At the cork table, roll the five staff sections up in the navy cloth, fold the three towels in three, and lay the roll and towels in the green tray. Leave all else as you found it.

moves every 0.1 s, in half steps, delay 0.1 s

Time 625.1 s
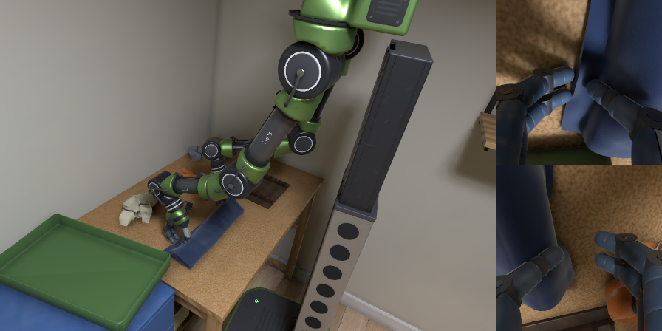C531 R488714525484598510415481550029t500476646i512523647m488522646e567637532 L460728478502600499586498449012t500515645i512487647m488486646e509632448

L508500494t500495500i500505500m500504500
L507500496t500495500i500505500m500504500
Lt500495500i500505500m500505500
Lt500495500i500506500m500505500
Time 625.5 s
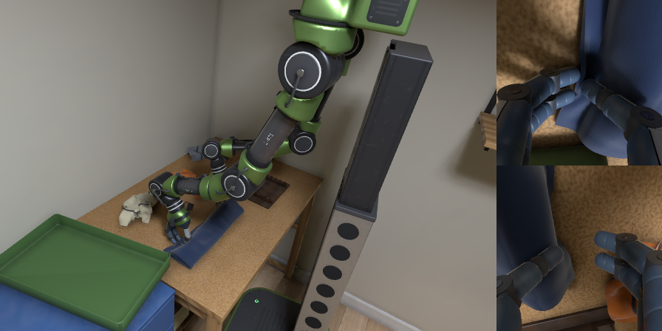C531 R488714525484598510415481550029t500476646i512523647m488522646e567637532 L461728477502600499586498449002t500510645i512492647m488490647e510632447

Lt500494500i500507499m500505500
Lt500499499m500506500
Li500504498m500507499
Lm500507499
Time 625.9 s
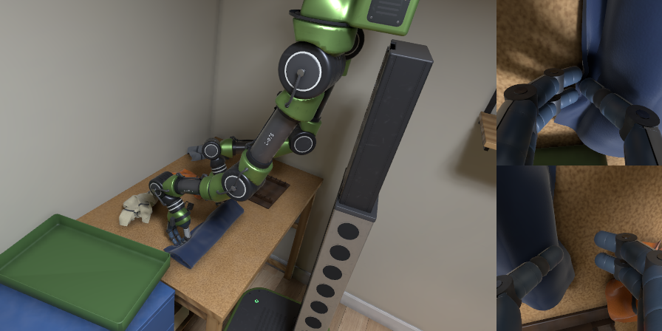C531 R488714525484598510415481550029t500476646i512523647m488522646e567637532 L461728477501600499586498449000t500510647i512494648m488493648e511632447

Lt500488496i500509496m500507497
Lt500481491i500515493m500512493
L504496499t500475487i500520490m500516491
L503490500503500503500
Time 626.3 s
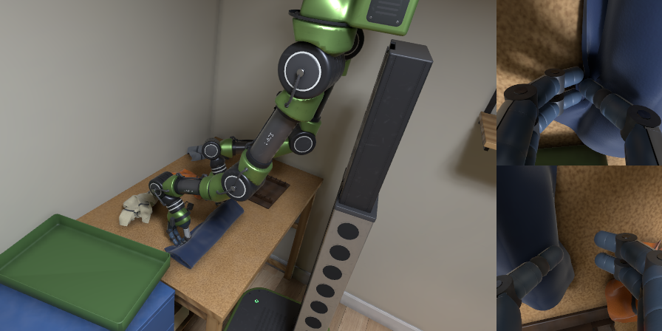C531 R488714525484598510415481550029t500476646i512523647m488522646e567637532 L461728477502600499586498449000t500508646i512496647m488497646e511632447

L503478500504500507500
L504468499506500511500
L507458496507500516500
L513450493511500520500
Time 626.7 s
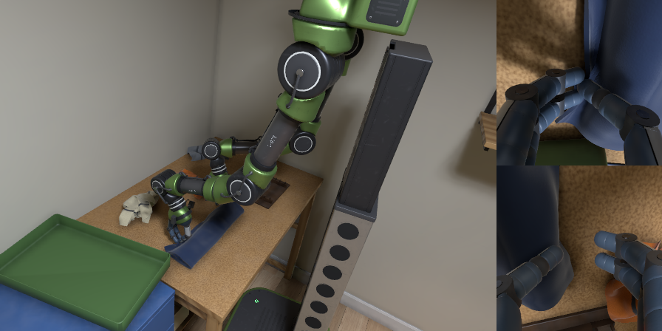C531 R488714525484598510415481550029t500476646i512523647m488522646e567637532 L461724477497600502586503449000t500507646i512496647m488497646e515634445

L520448489514500523500
L528448483514500523500
L532450481511500520500
L534454480509500517500
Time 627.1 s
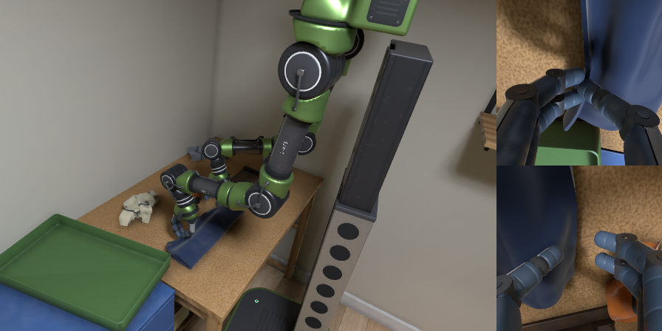C531 R488714525484598510415481550029t500476646i512523647m488522646e567637532 L464716475485598509584518449000t500507645i512496647m488497646e528637437

L532460481509500514500
L531466483507500510500
L524474487506500508500
L517482491
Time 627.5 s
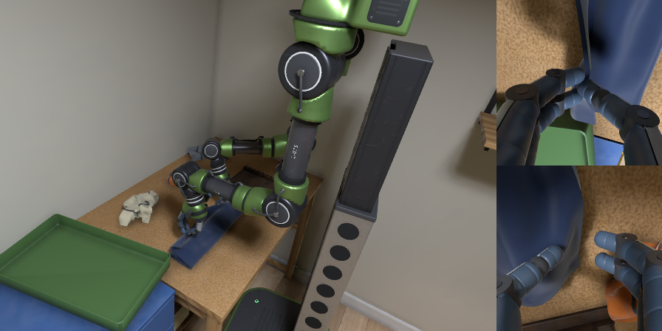C531 R488714525484598510415481550029t500476646i512523647m488522646e567637532 L469709472477596514583527451000t500507645i512496647m488497646e540638430

L510490496
L506496497
hold
hold
hold
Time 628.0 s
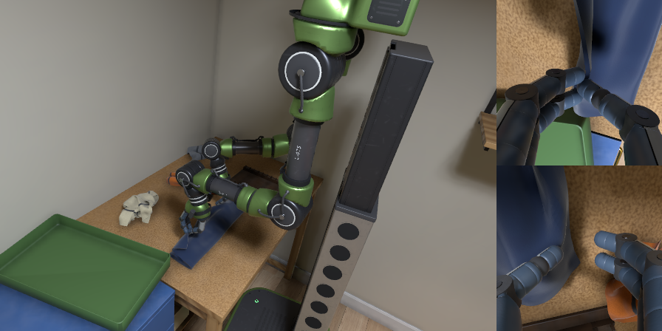C531 R488714525484598510415481550029t500476646i512523647m488522646e567637532 L470707471475596515582529451000t500507645i512496647m488497646e543637428

R501502501499500499500t500505500i500495500m500496500
R500508503499500496500
R496516504494500492500t500501500i500499500m500500501
R494524503493500487500t500505498i500497499m500497499
R494532503491500486500t500502500i500499500m500498500
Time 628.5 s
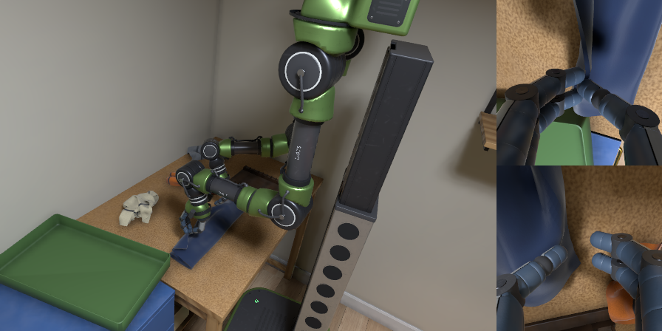C531 R488715525486599509415483550022t500480646i512519647m488520647e565636532 L471707471475596515582529451000t500507645i512496647m488497646e543637428

R496536504490500484500t500506499i500496499m500496499
R499540501491500486500t500509497i500493498m500493498
R501540501493500487500t500499500i500500501m500500501
R503538500494500489500i500502501m500502501
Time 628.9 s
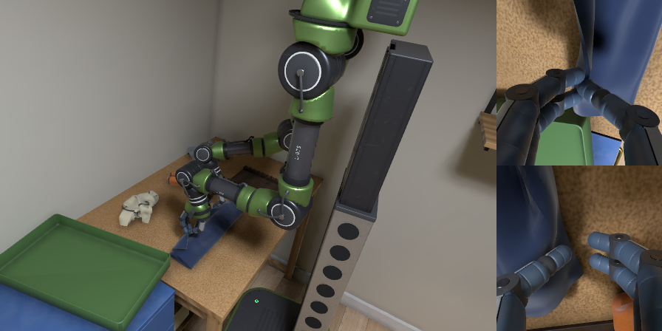C531 R487721526495600503414494551013t500486644i512515646m488516646e556634533 L470707471475596515582529451000t500507645i512496647m488497646e543637428

R503534500494500492500t500494502
R503524500496500493500
R504516499
hold
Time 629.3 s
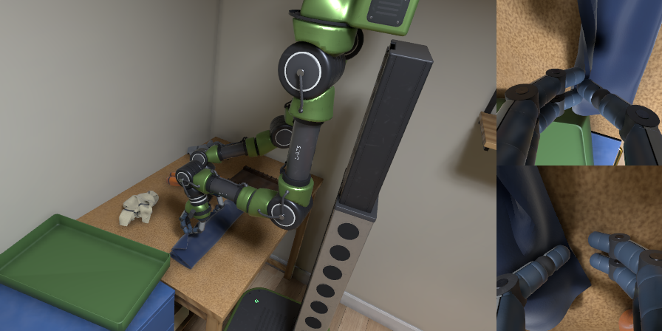C531 R487727526501600500414501551018t500482645i512517646m488517647e548632533 L470707471475596515582529451000t500507645i512496647m488497646e543637428

R504504499
Rt500499501
hold
Rt500498501
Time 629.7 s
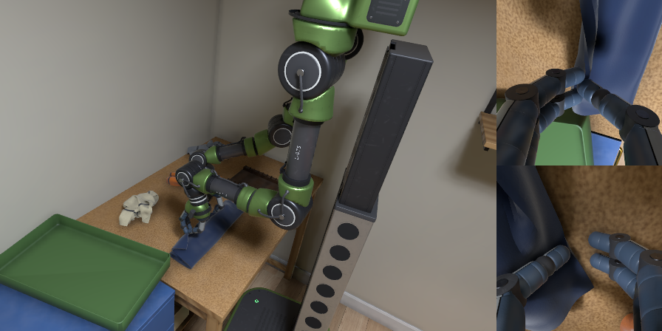C531 R487728526502600499414502551017t500483645i512517647m488517647e547631533 L471707471475596515582529451000t500507645i512496647m488497646e543637428

hold
R504502499t500504500i500495500m500495500
R506502497
R508502497t500505500i500495500m500495500
R508500497t500504500i500495500m500495500
R510500496t500504500i500495500m500495500
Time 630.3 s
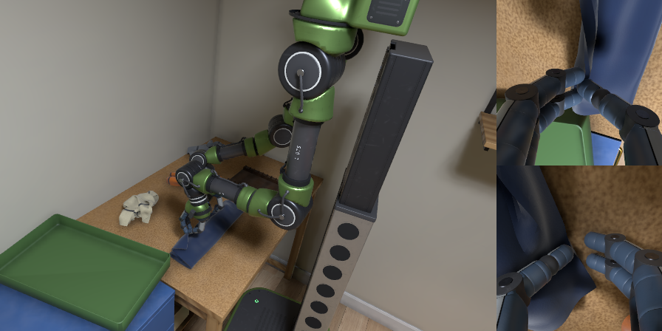C531 R488728525502600499414502551009t500486645i512513647m488513647e547632533 L470707471475596515582529451000t500507645i512496647m488497646e543637428

R510502496t500504500i500495500m500495500
Rt500504500i500495500m500495500
R506502497t500504501i500495500m500495500
Rt500504501i500495500m500494500
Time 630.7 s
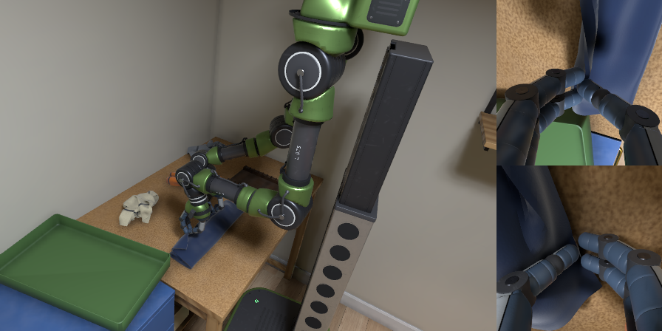C531 R489728525502600499414502551000t500492645i512507647m488508647e549632533 L470707471475596515582529451000t500507645i512496647m488497646e543637428

Rt500505500i500495500m500494500
Rt500502499i500499499m500498499
Rt500510495i500492496m500492496
Rt500517491i500486493m500486493
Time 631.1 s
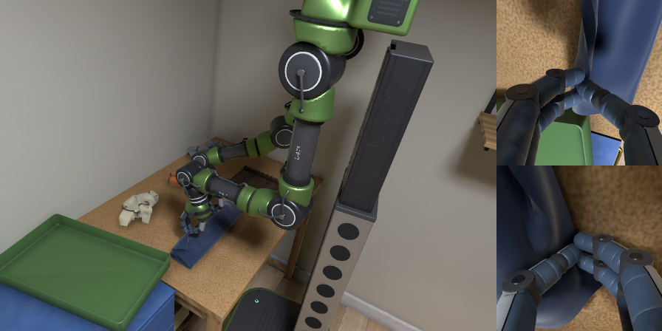C531 R489728525502600499414502551000t500494646i512504647m488504648e549632533 L471707471475596515582529451000t500507645i512496647m488497646e543637428

Rt500522488i500482491m500482491
hold
hold
R503500500
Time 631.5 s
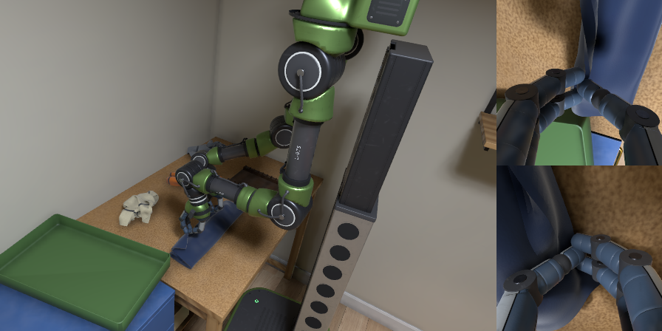C531 R489729525502600499414502551000t500498644i512501646m488502646e549632533 L470707471475596515582529451000t500507645i512496647m488497646e543637428

Rt500518489
hold
hold
hold
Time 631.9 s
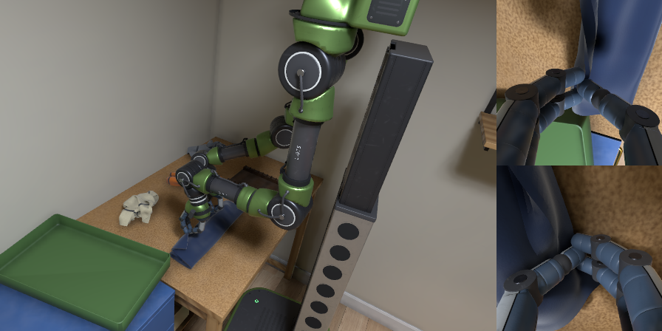C531 R489728525502600499414502551000t500498644i512501646m488502646e549632533 L470707471475596515582529451000t500507645i512496647m488497646e543637428

R499494504t500517490i500486492m500485492
R494488509501500504500t500506495i500495496m500495496
R492478514504500507500t500490500i500510500m500510499
R494472520506500508500t500483501i500514500m500517500
R506472525506500508500t500482502i500516501
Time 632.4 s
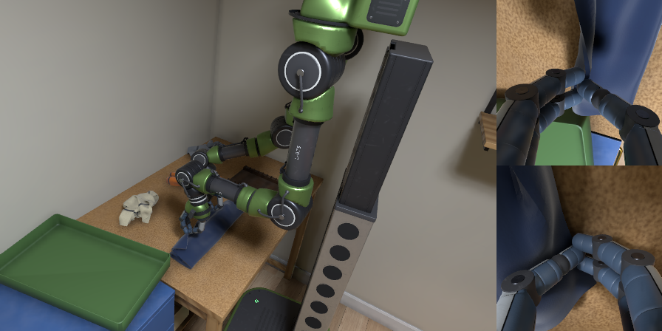C531 R488726526499600500414499551000t500494643i512505645m488505645e552633533 L470707471475596515582529451000t500507645i512496647m488497646e543637428

R520478528i500512501m500512501
R526486523501500504500
R524492515
R517498508
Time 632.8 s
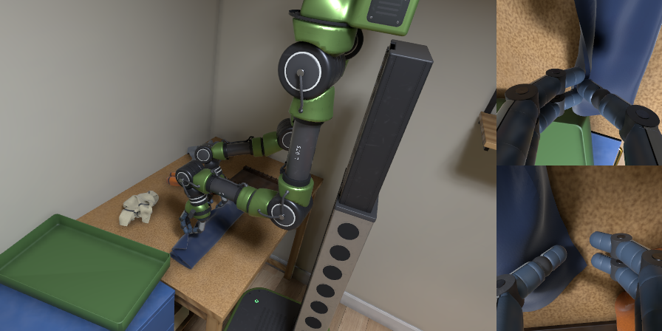C531 R490723530496600502414496551023t500479645i512519646m488519646e557635534 L471707471475596515582529451000t500507645i512496647m488497646e543637428

hold
R504500501
hold
hold
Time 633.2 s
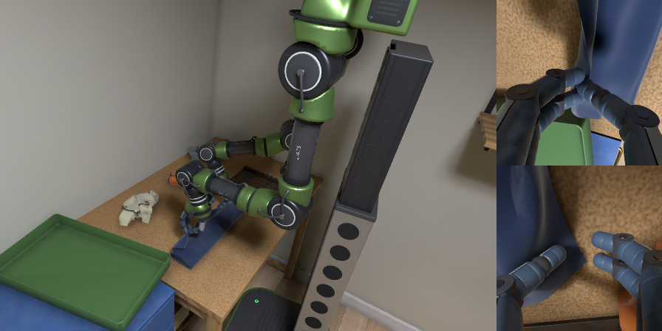C531 R492723531496600502414495551025t500478645i512520646m488521646e559635534 L470707471475596515582529451000t500507645i512496647m488497646e543637428

hold
hold
hold
R504502504
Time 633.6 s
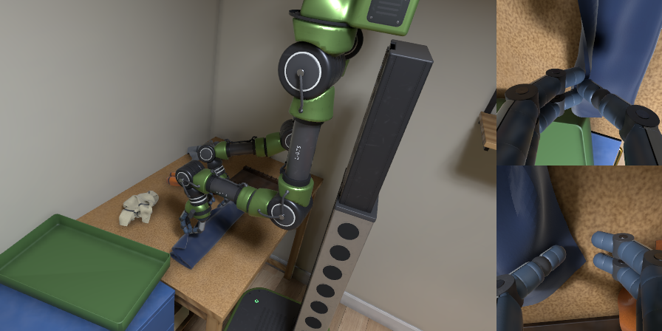C531 R492723531496600502414495551025t500478645i512520646m488521646e559635534 L470707471475596515582529451000t500507645i512496647m488497646e543637428

R507504507499500499500
R513510513499500496500
R514516514497500494500
R511522511496500493500
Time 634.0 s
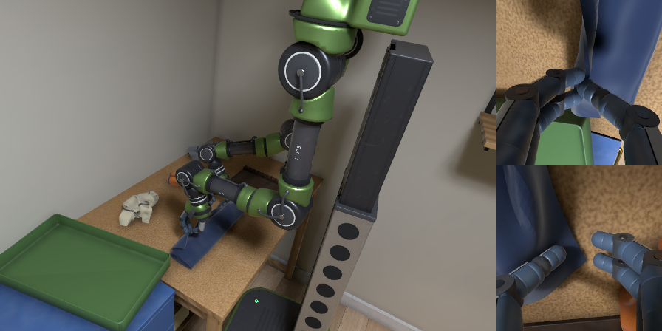C531 R492723532497600502414496551025t500478645i512520646m488521646e559635534 L470707471475596515582529451000t500507645i512496647m488497646e543637428

R507524507494500492500
R503522503494500492500
R503518500t500500501
hold
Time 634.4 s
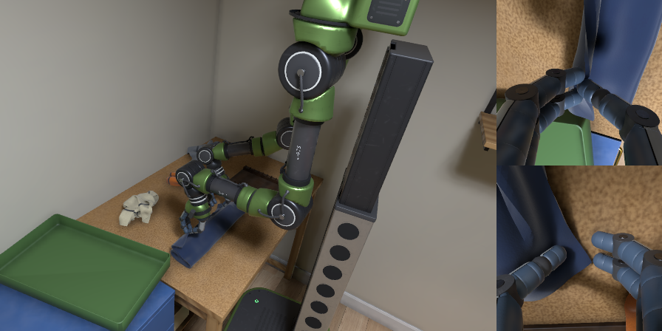C531 R494727534503600498414503551024t500479645i512520646m488521646e554634536 L471707471475596515582529451000t500507645i512496647m488497646e543637428

Rt500499501
hold
hold
R503508500501500501500t500498501
